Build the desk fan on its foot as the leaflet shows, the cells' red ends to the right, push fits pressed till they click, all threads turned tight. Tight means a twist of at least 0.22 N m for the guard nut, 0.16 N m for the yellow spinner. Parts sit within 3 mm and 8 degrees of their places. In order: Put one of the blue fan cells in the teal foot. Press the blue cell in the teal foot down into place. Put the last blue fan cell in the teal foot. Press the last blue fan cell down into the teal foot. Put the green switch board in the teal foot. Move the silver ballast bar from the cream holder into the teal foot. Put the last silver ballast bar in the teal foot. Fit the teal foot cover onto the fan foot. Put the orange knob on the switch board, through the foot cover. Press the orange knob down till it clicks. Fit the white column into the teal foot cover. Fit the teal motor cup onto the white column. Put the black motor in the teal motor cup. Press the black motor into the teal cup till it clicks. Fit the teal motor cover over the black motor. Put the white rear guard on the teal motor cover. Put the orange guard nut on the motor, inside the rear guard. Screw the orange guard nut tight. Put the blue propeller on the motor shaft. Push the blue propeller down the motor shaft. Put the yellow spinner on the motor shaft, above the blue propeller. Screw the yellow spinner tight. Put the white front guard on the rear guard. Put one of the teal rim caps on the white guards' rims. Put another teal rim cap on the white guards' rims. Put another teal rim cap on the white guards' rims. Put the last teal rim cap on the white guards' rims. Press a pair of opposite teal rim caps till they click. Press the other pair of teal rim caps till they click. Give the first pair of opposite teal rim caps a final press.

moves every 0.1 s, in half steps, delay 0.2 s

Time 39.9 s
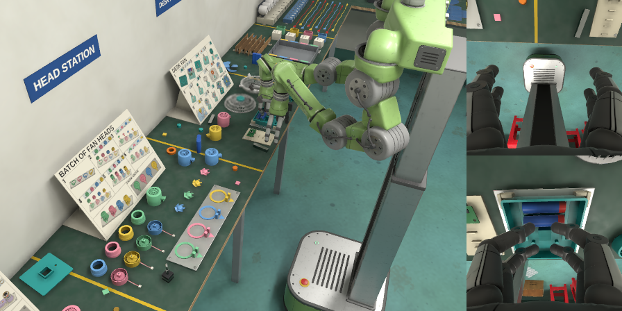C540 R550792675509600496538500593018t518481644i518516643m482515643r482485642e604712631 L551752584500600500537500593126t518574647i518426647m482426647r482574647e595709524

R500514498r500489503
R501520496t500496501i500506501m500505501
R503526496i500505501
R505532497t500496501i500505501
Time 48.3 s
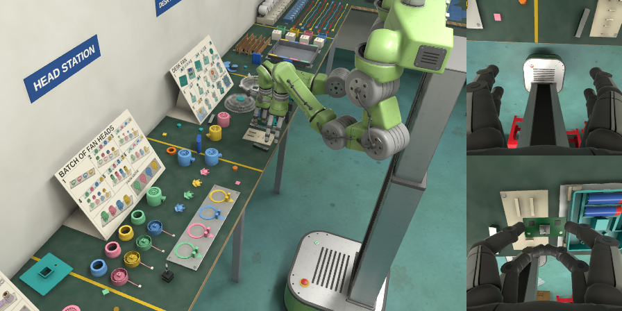C540 R545786651499600500538501592054t519466646i518536646m482506642r482495642e613716616 L551752584500600500537500593126t518574647i518426647m482426647r482574647e595709524

R574502566
R561512553
R536526532
R516534511
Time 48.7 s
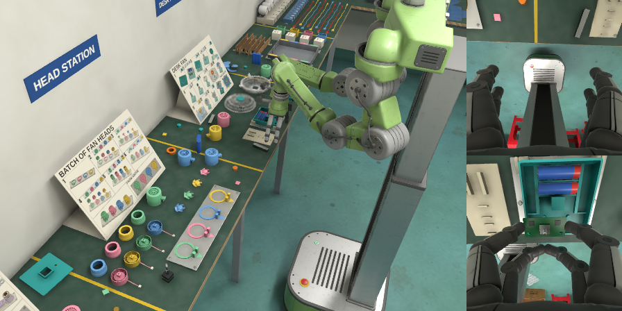C540 R560786665499600500537501593054t519466646i518536646m482506642r482495642e621716618 L551752584500600500537500593126t518574647i518426647m482426647r482574647e595709524

R504522501
R500506498
hold
hold
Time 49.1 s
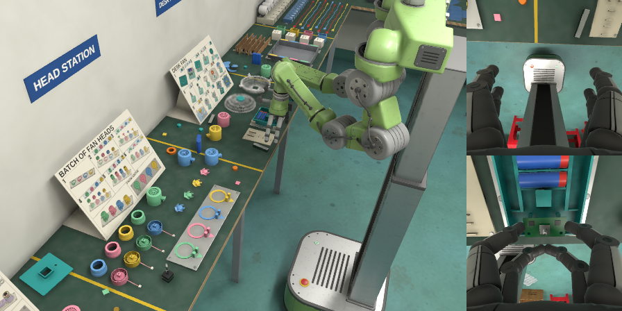C540 R565792669500600500537500593054t519466646i518536646m482506642r482495642e622718619 L551752584500600500537500593126t518574647i518426647m482426647r482574647e595709524

hold
hold
R500514498
R500528498
R502524498
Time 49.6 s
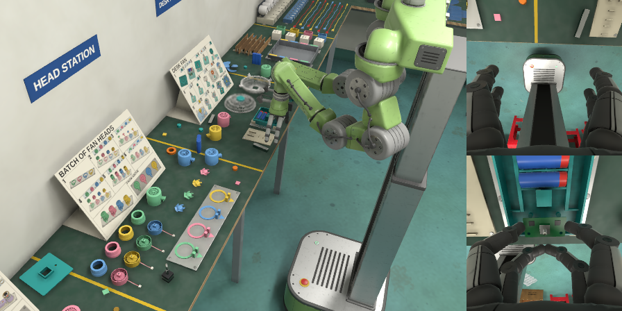C540 R565791669500600500537500593054t519466646i518536646m482506642r482495642e622718619 L551752584500600500537500593126t518574647i518426647m482426647r482574647e595709524

R502514498
R500512498
R501512496
hold
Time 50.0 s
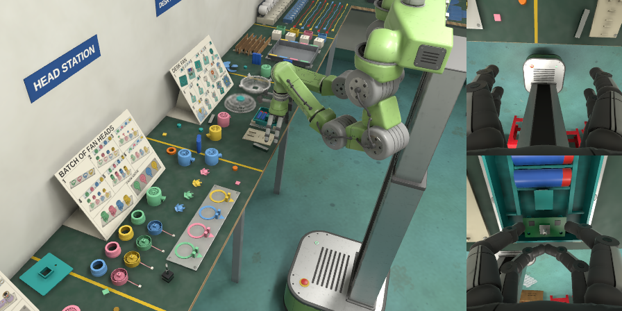C540 R565797669500600500537500593054t519466646i518536646m482506642r482495642e622719619 L551752584500600500537500593126t518574647i518426647m482426647r482574647e595709524

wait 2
R502500498
Rt500513497i500481496m500491496r500509496
Rt500504499i500493499m500497499r500503499
Rt500499500i500501500m500501500r500499500
Rt500499500i500501500m500501500r500499500
R500500498t500498500i500502500m500502500r500498500
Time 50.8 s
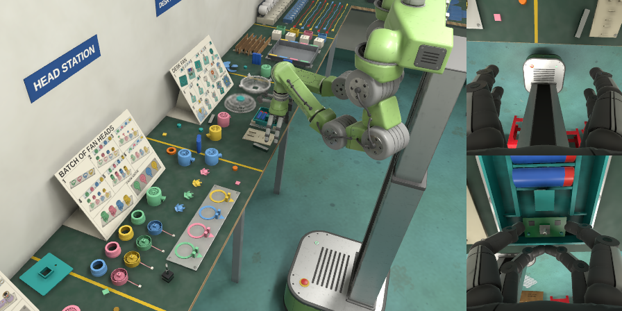C540 R565798669500600500537500593056t519465646i518537646m482507643r482494642e622720619 L551752584500600500537500593126t518574647i518426647m482426647r482574647e595709524

Rt500498500i500502500m500502500r500498500
Rt500495500i500506500m500508501r500492501
Rt500490500i500512500m500522503r500478503
Rt500492500i500514500m500528503r500472503
Rt500497500i500513500m500524502r500475503
Ri500512500
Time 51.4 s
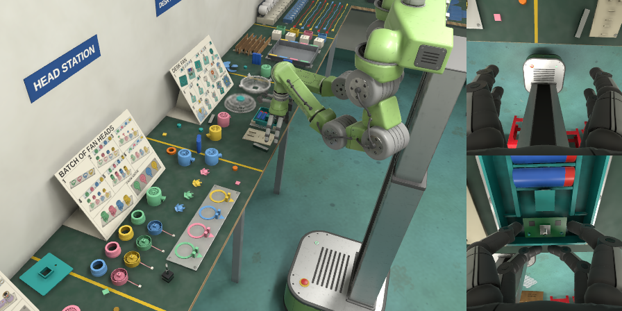C540 R564799669500600500537500593067t519459646i518542646m482516644r482485644e622720619 L551752584500600500537500593126t518574647i518426647m482426647r482574647e595709524

Ri500512499m500507500r500492500
Ri500512499r500494500
Rt499498501i500513499
Rr500496501
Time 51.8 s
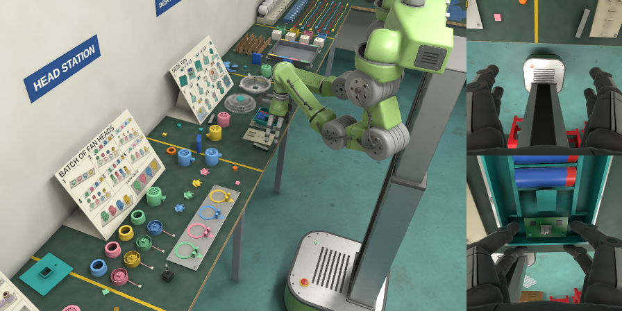C540 R564798669500600500537500593073t519457646i518546647m482539646r482463646e622720619 L551752584500600500537500593126t518574647i518426647m482426647r482574647e595709524

Rt500501500i500499499r500498500
Ri500497499r500499500
R502498502t500501500i500496500 L500500498500498500500t500497500i500503500m500503500r500497500
R502480500t500502500i500498500m500498500r500503500 L489504494500490500500t500492500i500509500m500509500r500491500
R500458500500504500500t500501500i500497500m500501500r500501500 L476508487500478500500t500488500i500512500m500512500r500488500
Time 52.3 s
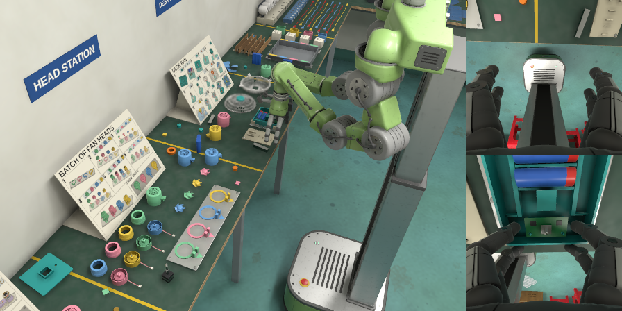C540 R564798669500600500537500593071t519458647i518545646m482540646r482458647e622720619 L551752584500600500537500593126t518574647i518426647m482426647r482574647e595709524

R495436493500516500500 L467516481500464500500t500489500i500511500m500511500r500489500
R489424485500528500500t500497500i500501500m500504500r500497500e499474496 L462522478500454500500t500492500i500511500m500511500r500489500
R470440465498542500500t500491500i500508500m500509500r500491500e489478494 L460526478500448502500t500494500i500511500m500511500r500489500
R454468446498550500500t500490500i500509500m500510500r500490500 L462526478502444502500t500495500i500511500m500511500r500489500
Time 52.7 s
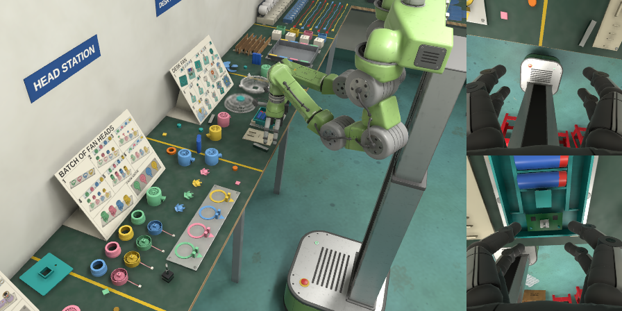C540 R564790669500600500542500591066t519459647i518542646m482540646r482460647e623718619 L546754582501600500521500598108t518562647i518438647m482438647r482562647e594711525

R451490441500554498500 L463524480502444502500t500494500i500511500m500511500r500489500
R453500441500554500500 L463520482500444500500t500493500i500511500m500511500r500489500
R459506441498554500500 L465518481500444500500t500492500i500511500m500511500r500489500
R463504442500556502500 L467516481500444502500t500492500i500512500m500512500r500488500
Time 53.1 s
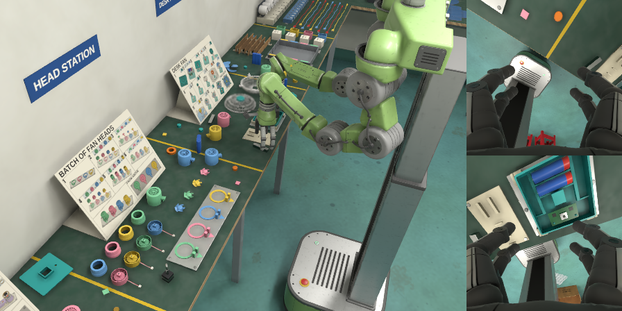C540 R555782659500600500571500570083t519450647i518549647m482550646r482451647e620716617 L538760578500600500480500598088t518555647i518451647m482451647r482549647e591716525

R467502440500556502500 L467514481500444502500t500491500i500512500m500512500r500488500
R472500437500554500500 L465512481500444500500t500491500i500512500m500512500r500488500
R474498436500554500500 L463512480500446500500t500491500i500505500m500505500r500495500
R476496436500556502500 L463512480500446502500t500489500i500506500m500506500r500494500
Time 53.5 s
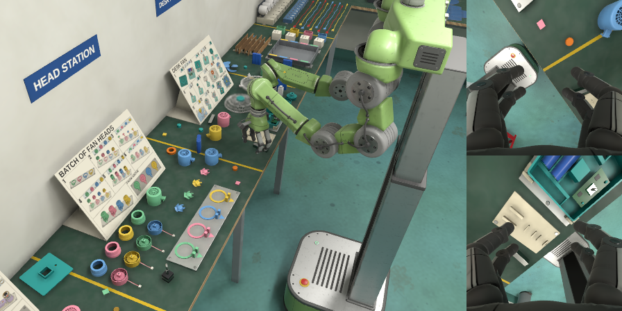C540 R546783646500600500594500535085t519449647i518550646m482551646r482450647e617718614 L529764574500600500440500580064t518544647i518464647m482464647r482536647e587719526

R479490434498556502500 L461510480500444502500t500488500
R481490431498554500500 L461508480500444500500t500495499i500509498m500509498r500491498
R484496425500554500500 L459506480500444500500t500484495i500526491m500526491r500474491
R489508424500554500500 L457504479500446502500t500497499i500503499m500503499r500497499
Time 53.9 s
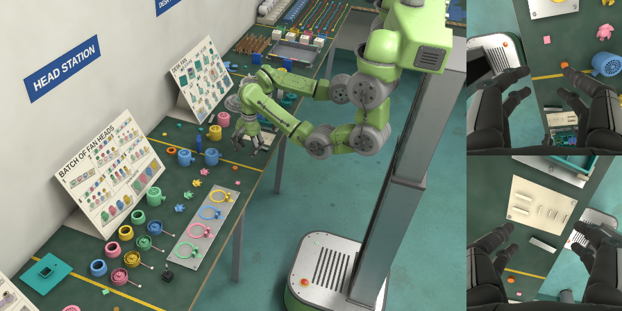C540 R541782632500600500600500493085t519449647i518550646m482551646r482449647e615720610 L521767570500600500412500548043t518531647i518472647m482472647r482528647e582721527

R491530441500548502500 L458502477500450502500t500499501i500493502m500493502r500507502
R495548464498538502500 L459502480500458500500
R500550482498524500500 L467500483500468500500t500502501
R501538494500512500500 L474500487500476502500
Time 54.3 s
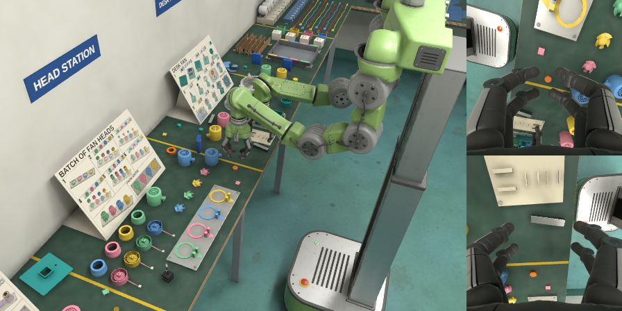C540 R538783618500600501591500459085t519449647i518550646m482551646r482449647e614722606 L512768566500600500401500514021t518523645i518485643m482485643r482515643e576722527

R502522500500504502500 L487498493500488502500
hold
hold
hold
